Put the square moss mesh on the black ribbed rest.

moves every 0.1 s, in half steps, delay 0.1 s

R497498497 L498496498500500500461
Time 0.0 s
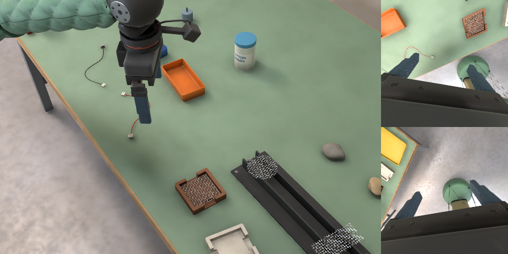C548 R487645281500600500489500401110e453607160 L474665418500600500489500401110e368656468

L502500492500496500500
L510504482500492500500
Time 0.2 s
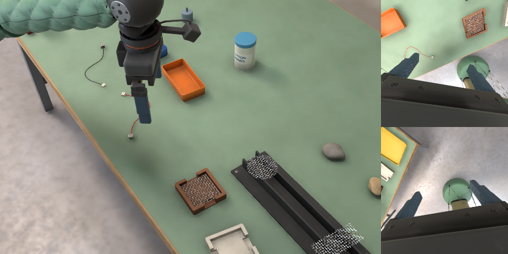C548 R487645281500600500489500401110e453607160 L474665417500600500490500400095e368656468

R498496500 L524512466500484500500
L538520449500474500500
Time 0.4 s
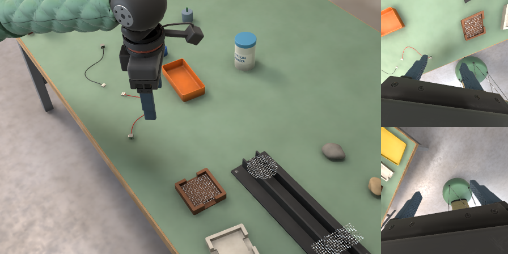C548 R487645281500600500489500401110e453607160 L477667414500600500496500400071e371654468

R498498498 L544530440500468500500
Re507508508 L544540438500466498500e552460487
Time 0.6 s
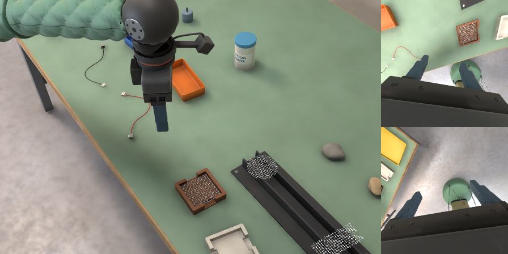C548 R487645281500600500489500401110e453607160 L482670408499600500508500400071e377651467

L541550441500464498500e548454486
L544564438500456498500e550446484
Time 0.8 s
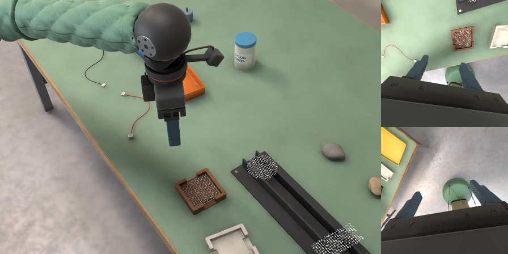C548 R487645281500600500489500401110e453608160 L485674403500600500517500401071e380649466

R496496499 L544576440500454498500e553452483
L529568459500466498500
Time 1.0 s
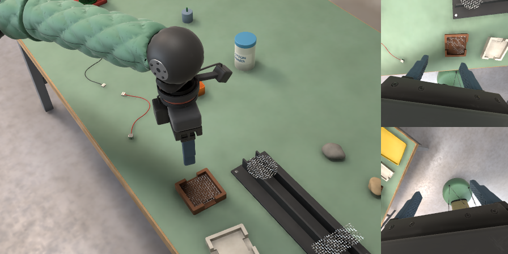C548 R487645280500600500489500401110e453608160 L491683396500600501534501406071e386643464

R498498500 L515556479498476500500
L507544487498480500500e518486494
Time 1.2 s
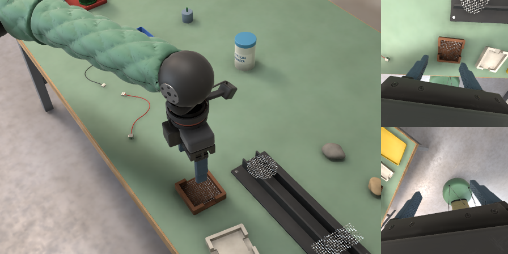C548 R487645281500600500489500401110e453608161 L493690394500600500543500410071e388642464

L502534490500484498500
L502520492500490498500
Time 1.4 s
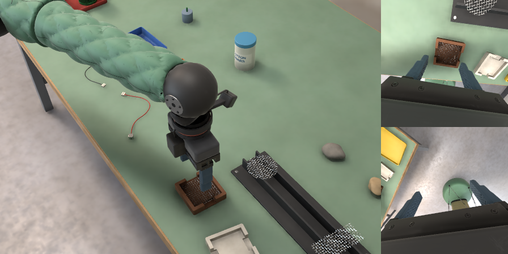C548 R487645281500600500489500401110e453607160 L493694393500600500549500413071e389641463

L501510496500494500500
hold
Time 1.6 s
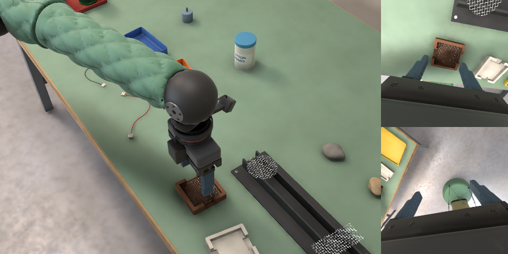C548 R487645280500600500489500401110e453607160 L494696393500600500551500414071e389641463

hold
hold
hold
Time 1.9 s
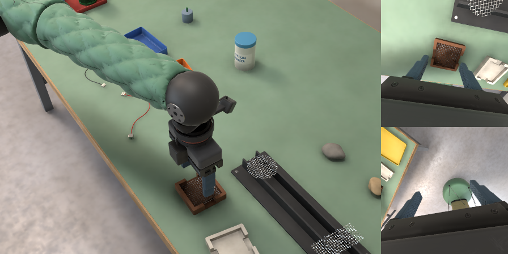C548 R487645281500600500489500401110e453607160 L494696393500600500551500414071e389641463

hold
L495492497
hold
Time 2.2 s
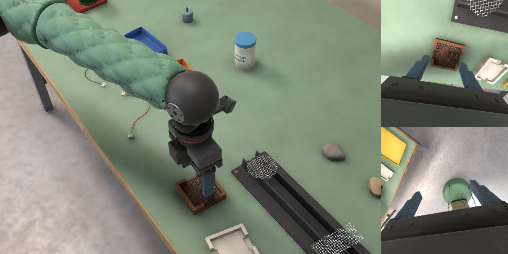C548 R487645281500600500489500401110e453607160 L494696392500600500551500414071e389641463

hold
hold
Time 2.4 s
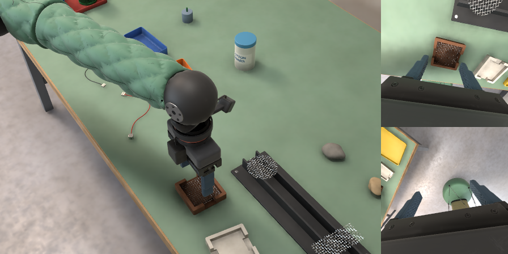C548 R487645281500600500489500401110e453607160 L493695392500600500551500414071e389641463

L503502497
L507508495500502500500
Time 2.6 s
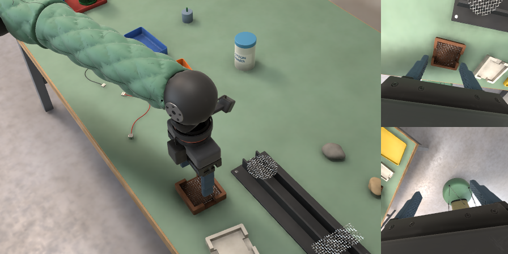C548 R487645281500600500489500401110e453607160 L494696392500600500551500414071e389641463

L505520495
L503532497
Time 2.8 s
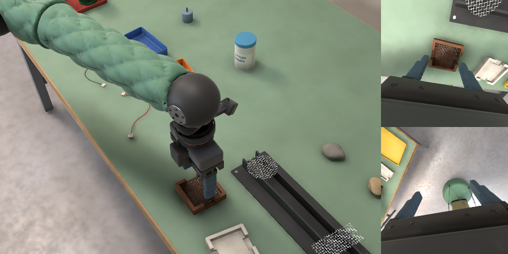C548 R487645281500600500489500401110e453607160 L495698392500600500551500414071e390640463

L500532498
L498526500
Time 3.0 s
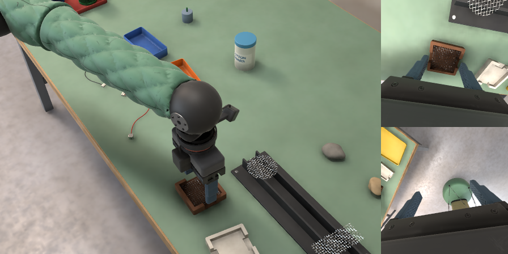C548 R487645281500600500489500401110e453607160 L495702392500600500551500414071e391641463

L496516499
L497508497
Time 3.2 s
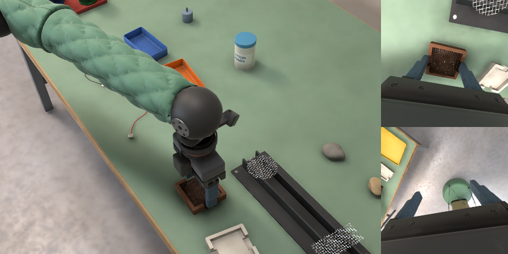C548 R487645281500600500489500401110e453607160 L495705392500600500551500414071e391641463

L498502498
hold
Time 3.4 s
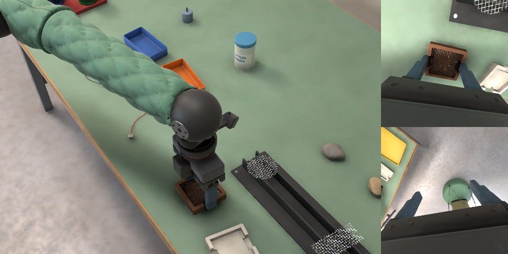C548 R487645281500600500489500401110e453607160 L495705392500600500551500414071e391641463

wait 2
L498496500500500500485
hold
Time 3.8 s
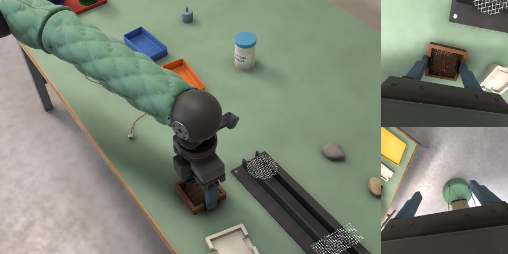C548 R487645281500600500489500401110e453607160 L495705392500600500551500414071e391641463

hold
hold
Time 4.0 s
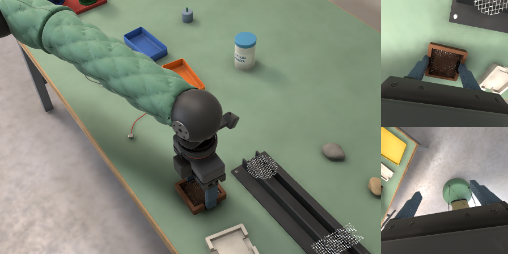C548 R487645281500600500489500401110e453607160 L495705392500600500551500414059e391641463

hold
L497496497500500498495
hold
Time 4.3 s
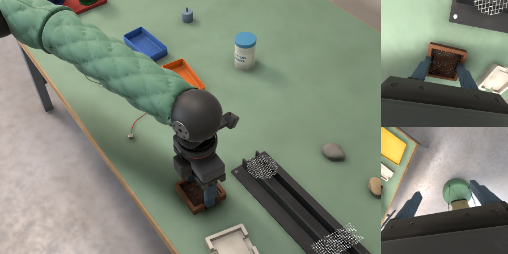C548 R487645281500600500489500401110e453607160 L495705392500600500551500414059e391641463

hold
L498498500
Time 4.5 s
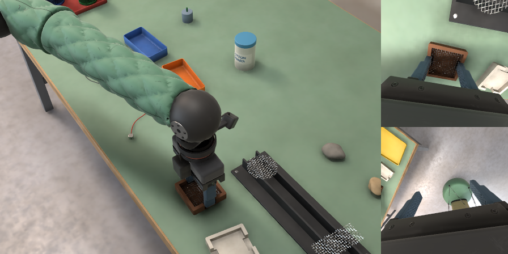C548 R487645281500600500489500401110e453607160 L495705392500600500551500414059e391641463

hold
hold
L498488500
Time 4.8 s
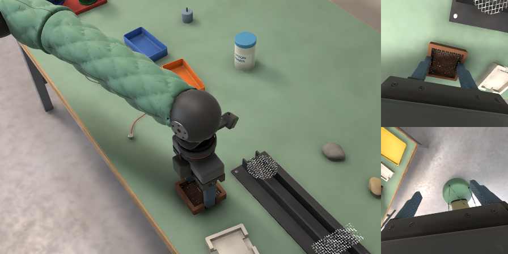C548 R487645281500600500489500401110e453607160 L495705392500600500551500414059e391641463

L498476500
L503460497
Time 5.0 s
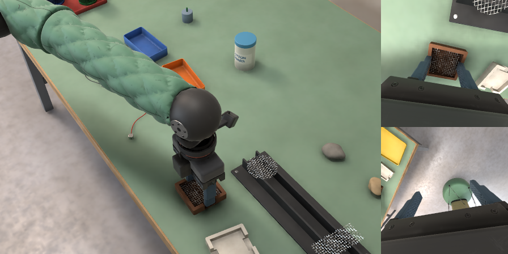C548 R487645281500600500489500401110e453607160 L495703392500600500551500414059e390641463

L511448494
L536446487500498502500e545462479
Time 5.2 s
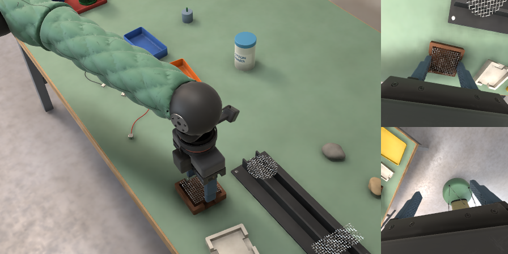C548 R487645281500600500489500401110e453607160 L496698392500600500551500414059e391639462

L564452479
L586468474500496500500
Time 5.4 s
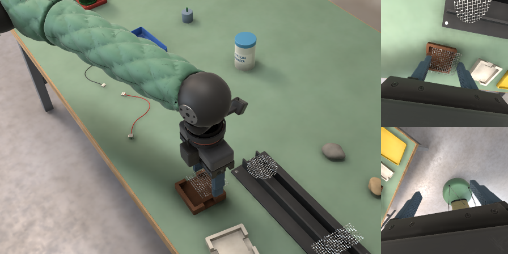C548 R487645281500600500489500401110e453608160 L503693390499600500551500414059e398633459

L594480471
L597490470500496498500e594430437
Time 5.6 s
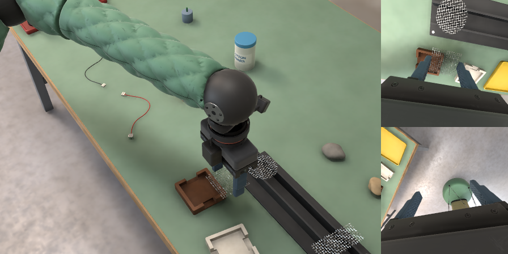C548 R487645281500600500489500401110e453608160 L514691387499600500553500415059e407626454

L592498473500496498500e590440434
L583504475500496498500e584454434
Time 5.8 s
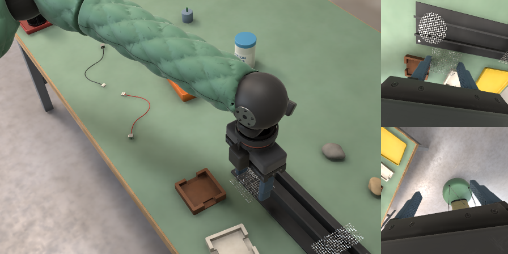C548 R487645281500600500489500401110e453607160 L525691384499600500554500416059e416619447

R496496499 L575510477e578456433
L559512482500498498500e563470444
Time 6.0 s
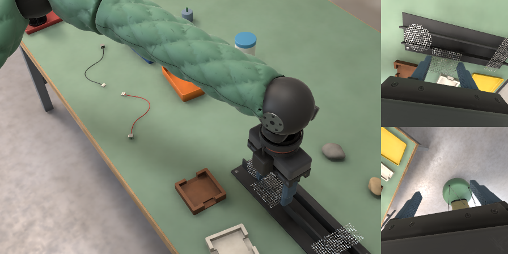C548 R487645281500600500489500401110e453607161 L533693382499600500555500416059e423614441

L544512487
L526510491500498500500
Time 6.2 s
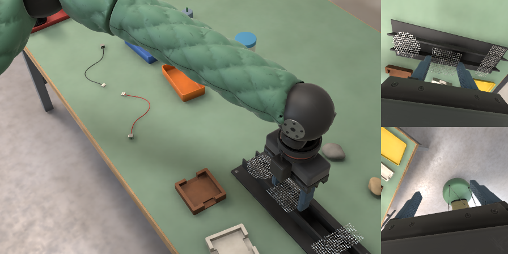C548 R487645281500600500489500401110e453607161 L539695380499600500556500417059e428612437

L515506495
L505502497
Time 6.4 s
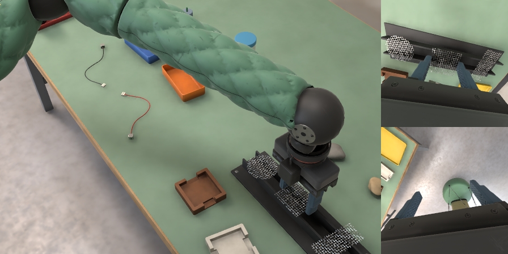C548 R487645281500600500489500401110e453607161 L541696380499600500556500417059e430612435

L498498498500500498500
hold
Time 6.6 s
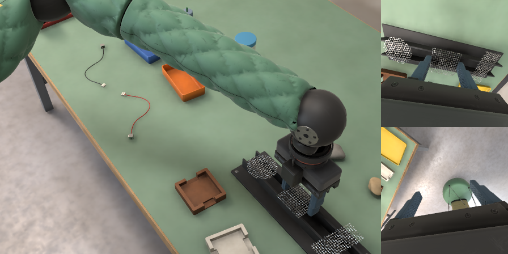C548 R487645281500600500489500401110e453607161 L541696380500600500556500417059e430612435

hold
L498500498
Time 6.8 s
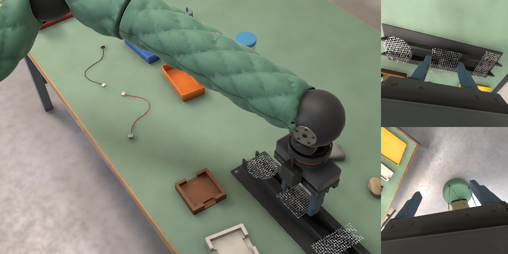C548 R487645281500600500489500401110e453607160 L541696380500600500556500417059e430612435

R498498498 L497504497
L496508499
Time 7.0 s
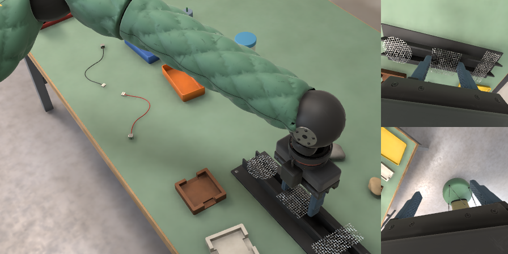C548 R487645281500600500489500401110e453607161 L541697379500600500556500417059e430612435

L496510499e516496485
L496508499e516488481
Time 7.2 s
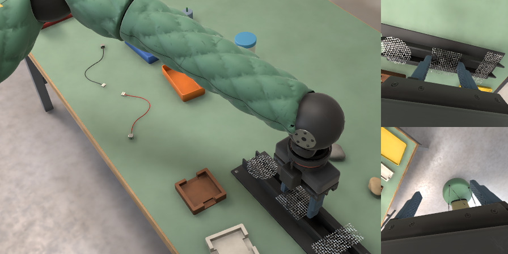C548 R487645281500600500489500401110e453607160 L541699380500600500556500417059e430612435

L498502498e516488481
Le516494485
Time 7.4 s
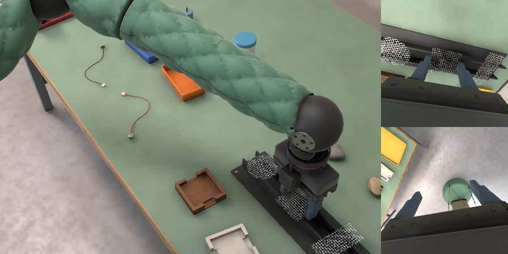C548 R487645281500600500489500401110e453607160 L541700379500600500556500417059e431610434

L498496500
hold
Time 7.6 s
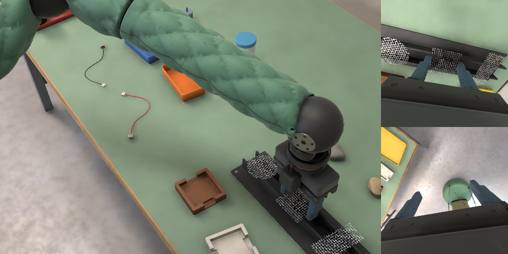C548 R487645281500600500489500401110e453607160 L541700379500600500556500417059e431609434

hold
L496496499500500500512
hold
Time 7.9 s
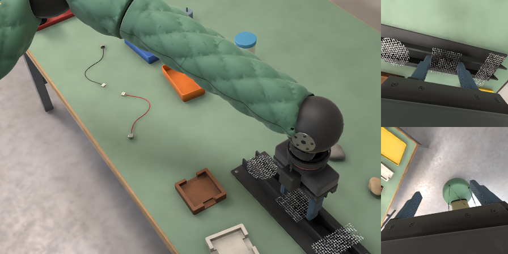C548 R487645281500600500489500401110e453607160 L541700380500600500556500417059e431609434

hold
hold
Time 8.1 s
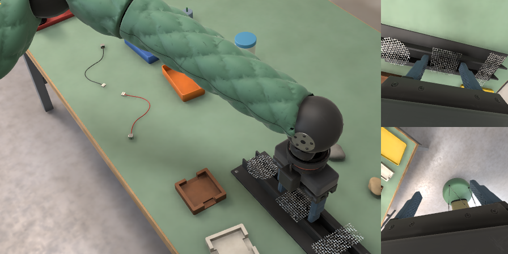C548 R487645281500600500489500401110e453607160 L541700380500600500556500417071e431609434

L498494498
L498482498
L498466500
